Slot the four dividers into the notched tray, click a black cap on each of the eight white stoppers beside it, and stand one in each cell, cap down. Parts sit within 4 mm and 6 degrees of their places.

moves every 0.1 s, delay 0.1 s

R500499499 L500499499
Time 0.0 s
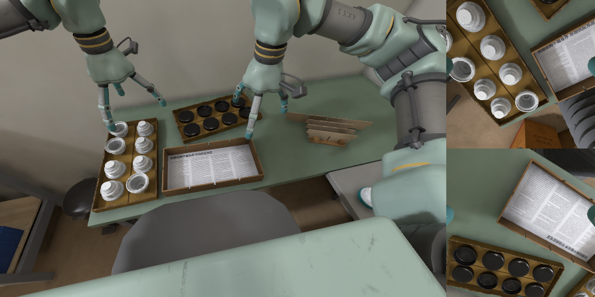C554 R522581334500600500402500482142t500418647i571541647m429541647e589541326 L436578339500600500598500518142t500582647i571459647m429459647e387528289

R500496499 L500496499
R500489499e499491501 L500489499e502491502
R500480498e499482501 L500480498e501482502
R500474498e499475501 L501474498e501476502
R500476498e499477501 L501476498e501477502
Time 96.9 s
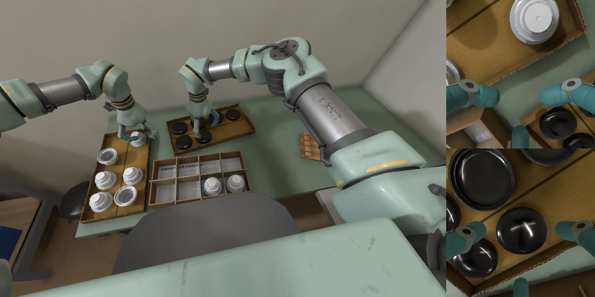C554 R478632369500600500574500433080t500452646i542524646m458525646e534549333 L421625353500600501482499598045t500530633i526485633m474485632e386552292

L463499524500500500500
L478498514
L490498506
hold
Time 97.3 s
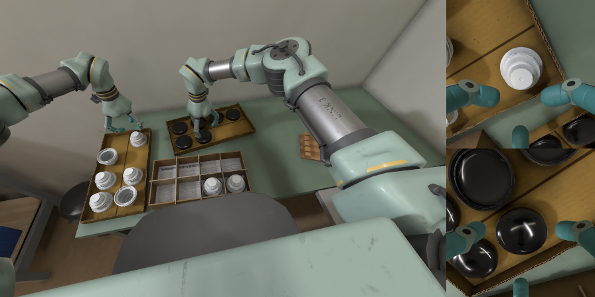C554 R478632368500600500574500433080t500452646i542524646m458525646e534549332 L406625362501600500481500598045t500530633i526485633m474485632e389552294

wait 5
L502498499
hold
hold
R502508497 L502508498
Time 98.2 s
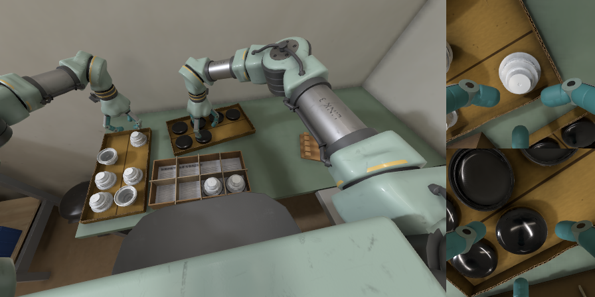C554 R478632368500600500574500433080t500452646i542524646m458525646e534549332 L406625363500600500482500598045t500530633i526485633m474485632e389552295

R502517495 L502518497500500501500
R502526494 L502528497
R502528495 L502532498
R502525497 L501529498
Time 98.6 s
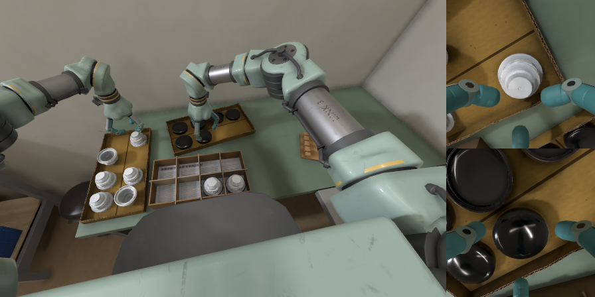C554 R478637368500600500574500433080t500452646i542524646m458525646e534552333 L406630362500600500482500598045t500530633i526485633m474485632e389555295

R502521498 L501523498
R501512498 L501513498
R501506498
hold
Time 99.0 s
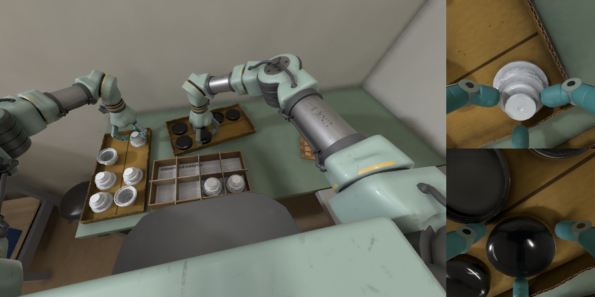C554 R478645367500600500574500433080t500452646i542524646m459524646e533557332 L406639362500600500482500598045t500530633i526485633m474485632e390561295

hold
Rt500504500i496498500m503498500 Lt500498500i497502500m503502500
Rt500512500i489494500m510494500 Lt500490500i490506500m510506500
Rt500509499i488493498m512493498 Lt500488500i490506500m510506500
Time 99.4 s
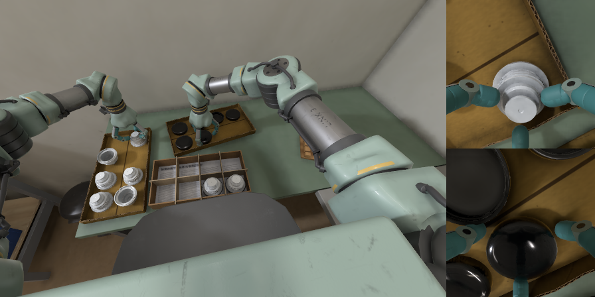C554 R478645367500600499574500433079t500453646i541524646m459524646e533558332 L406639362500600500482500598044t500530633i526485633m474485632e390561295

Rt500521495i473484491m528484491 Lt500494497i493504496m507504496
Rt500534487i458476478m542476478 Lt500495496i492504494m507504494
Rt500538485i454474474m545474475 Lt500494497i492504495m507504495
R502499499 Lt500494498
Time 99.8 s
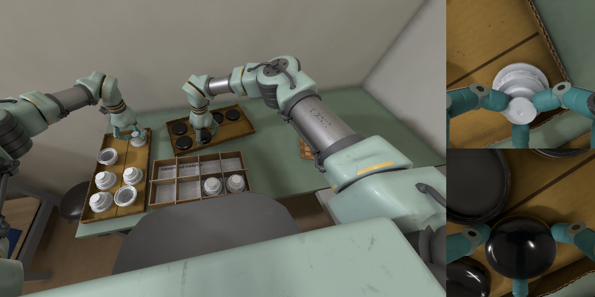C554 R478645367500600500574500433068t500458646i537521646m463521646e533558332 L406639362500600500482500598026t500521631i518490631m482489630e390561295

Li493504497m507504497
R502496499 L502496499t500494497i492505496m508505496
R502484499i456473474 L501484499t500493496i492505495m509505495
R502467498 L502468498i491506495m509506495
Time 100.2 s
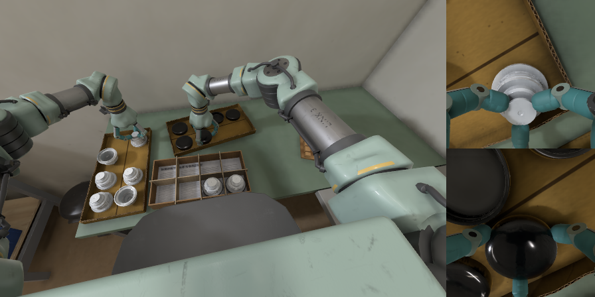C554 R478645367500600500574500433068t500459646i536522646m463521646e533557332 L406639362500600500482500598026t500521632i518490631m482489631e390560295

R503446497500501504500 L504449496501500497500t500492496i490506494m510506494
R505432493498503508500 L509436493501500493500
R510430488496507516500 L517433487503500485500t500491495i489506493m511507493
R514436483493510523500 L527438482504500477500i488507493m512507493
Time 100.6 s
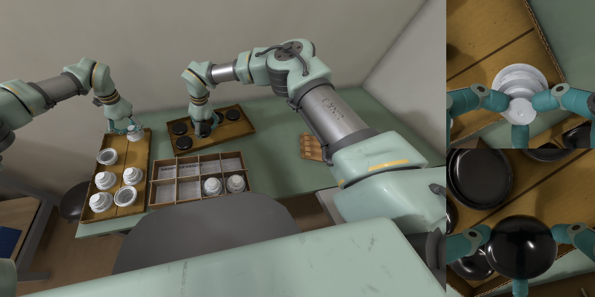C554 R478631367497600500573502432068t500459646i537521646m463521646e539548333 L407626361503600501481500598025t500520632i518490631m482489631e388553293

R517446480491512529500e579492499 L533447478505500470500t500491494i487507492m512508492
R518452479490513532500e580504495 L536454476506500467500t500490494m513508492
R518456479488513533500 L537458475506500466500i486508491
R518457479487512532500 L537461475506500465500t500489494m514509491
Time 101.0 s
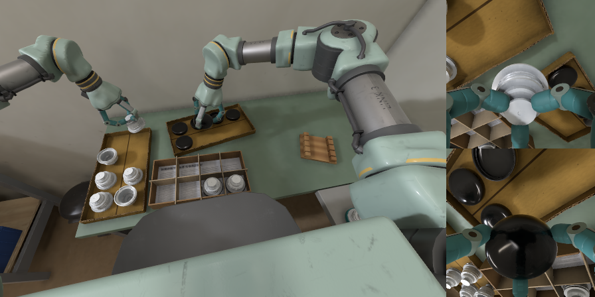C554 R482612361468595494562516423068t500459646i537521646m464521646e562542333 L417608356531595506481500598025t500520631i518490631m483489631e378550285

R518458478486512532500 L537461475507500465500t500489493i485508490m514509490
R517458478485511532500 L538462475507500465500
R517459478484510532500 L538462475507500465500t500488493i484509489m515510490
R517459479483509532500 L538462475506500465500t500487492i483509488m516510489
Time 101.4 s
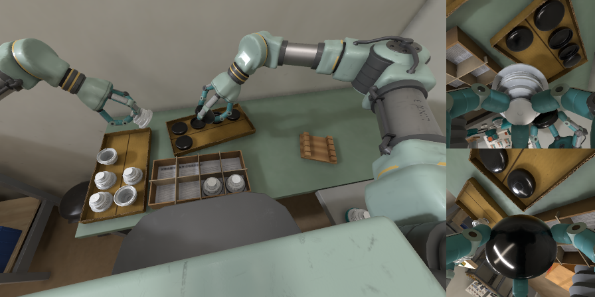C554 R486598354436576488543523413068t500459646i537521646m464521646e586549328 L430595348564576512481500598024t500520631i518490631m483489631e369557274

R517460479482508531500 L538462475506500465500m516511488
R517460479481506531500 L538462475506500465500i482510487m517511488
R516460478481505531500 L538463475507500465500t500486491m517511487
R514461478481504531500 L540464476507500465500i481510486m518511487
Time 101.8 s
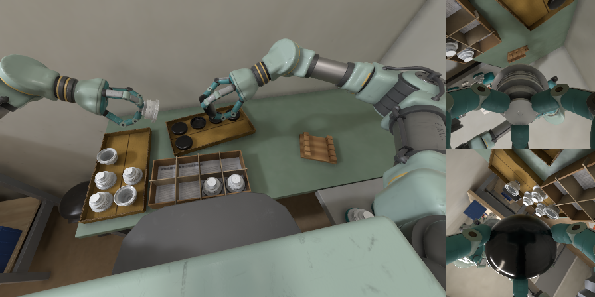C554 R490584347413546483527517405068t500459646i537521646m464521646e602560319 L443582341588545517482500598024t500520631i517490631m483490631e365567266

R505462478481503530500 L546467480506500468500
R493466478483502527500 L551471485505500472500t500485490i480511485m519512486
R480476481487501519500 L550480493503500481500
R473487486493500511500 L542489499
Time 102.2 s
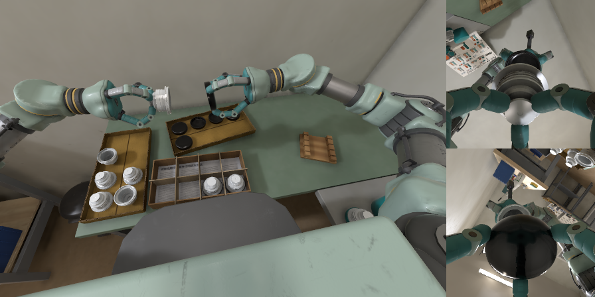C554 R492569340402507482519503402068t500459646i537521646m464521646e607575312 L460569334598506518482500598024t500519631i517490631m483490631e368581264

R477494492 L527495501
hold
hold
Li481510486m518512487
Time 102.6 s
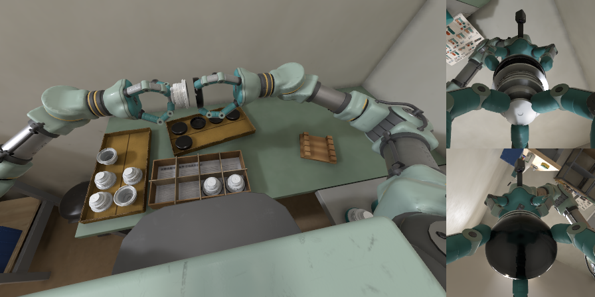C554 R485567337402500481519500402068t500459646i537521646m464521646e604577314 L469567334598500519481500598024t500519631i517490631m483490631e371583267

hold
hold
R500499499i456472474m545476475
L500500499
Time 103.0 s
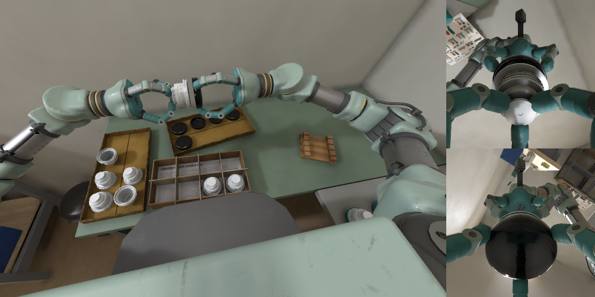C554 R485567337402500481519500402068t500459646i537521646m464521646e604577314 L469567334598500518482500598024t500519631i517490631m483490631e371583267

R500499499 L499500499
R500499499
hold
hold
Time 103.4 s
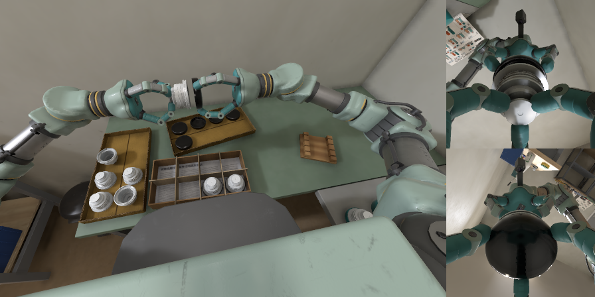C554 R485567337402500481519500402068t500458646i538521646m465521646e604577314 L469567334598500518482500598024t500519631i517490631m483490631e371583267

R497499498t500537485m543474475 L503499499
R495499498 L506499500
R493499497 L508499500
R494498498 L507499500
R496498498
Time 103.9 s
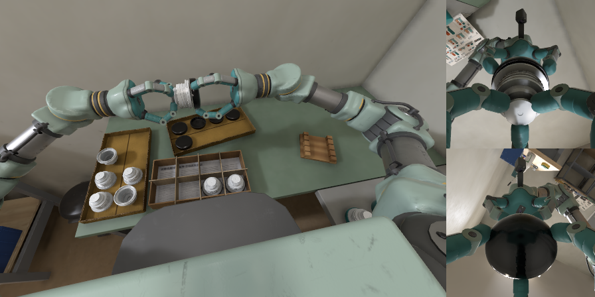C554 R483567337402500481519500402068t500458646i537521646m464521646e603577315 L470567334598500518482500598024t500519631i517490631m483490631e372584268

L502498499
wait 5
R501498498i455474474 L501498498
Li480509487m517512487
hold
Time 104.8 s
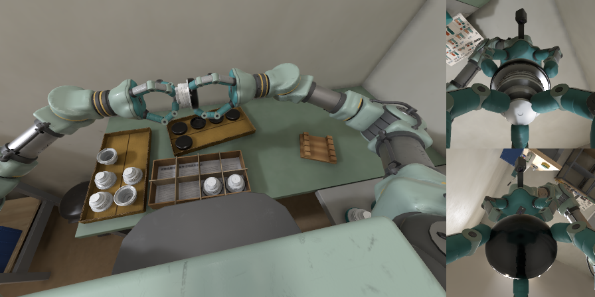C554 R482567337402500481519500402068t500458646i537521646m464521646e602577315 L471567335598500518482500598024t500519631i517490631m483490631e372584269

hold
hold
R496499498 L504499500
R492499497 L508499500
R489499496 L511499501
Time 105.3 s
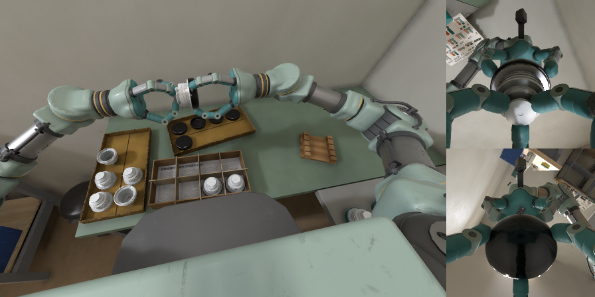C554 R483567337402500481519500402068t500458646i537521646m464521646e602577315 L471567334598500519481500598024t500519631i517490631m483490631e372583269

R487499495 L514499500
R487499494 L514499500t500485491i480512484m520512484
R488499494 Lt500484490i479513483m522513483
Lt500482489i477514481m524514481
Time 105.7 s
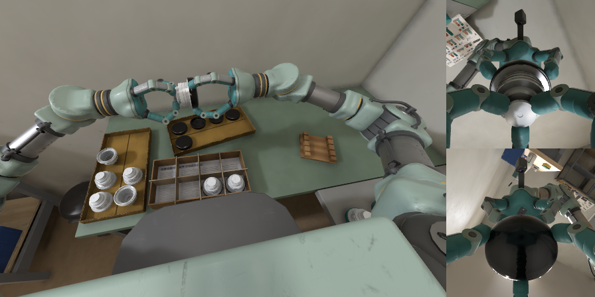C554 R482567337402500482518500402068t500459645i537521646m464521645e602577316 L472567335598501519481500598023t500519629i517489629m483490629e372583269

Li476514481
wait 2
R497499495 L505498496
R504499497 L498498495
R505499497 L497498496
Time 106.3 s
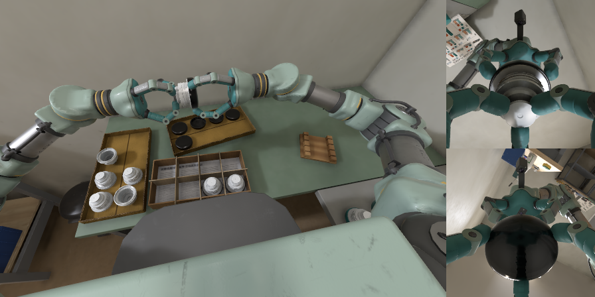C554 R482567337402500482518500402068t500459645i538521646m465521645e602577316 L472567335598501519481500598023t500519629i517490628m483490628e372583269

L497498497
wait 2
Rt500528490i464480484m535479484 Lt500484489i478513482m522513482
Rt500510498i487492497m513492497 Lt500484490i479513483m521513483
Rt500499500i501500500m499500500 Li480512484m520512484
